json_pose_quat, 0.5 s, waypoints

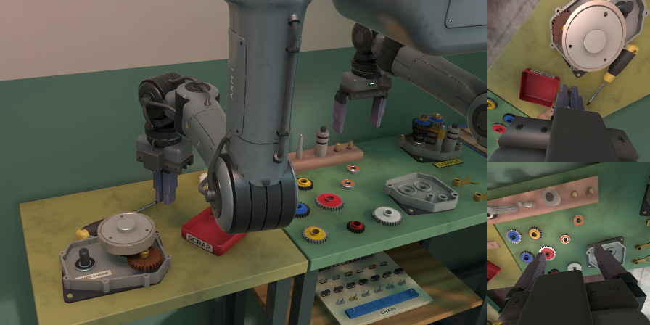R 428 -221 156, 0 0 -100, 0 -100 0, 94. L 359 263 106, 0 0 -100, 78 63 0, 8. Base. Camera -480 511 682, 78 -38 -50, -41 -91 5
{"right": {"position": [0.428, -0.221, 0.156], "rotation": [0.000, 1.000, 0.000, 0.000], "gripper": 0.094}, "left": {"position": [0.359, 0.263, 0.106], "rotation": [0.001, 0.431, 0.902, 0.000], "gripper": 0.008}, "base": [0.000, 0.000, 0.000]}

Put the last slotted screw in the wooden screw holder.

{"left": {"position": [0.390, 0.198, 0.091], "rotation": [0.001, 0.818, 0.575, 0.000], "gripper": 0.000}}
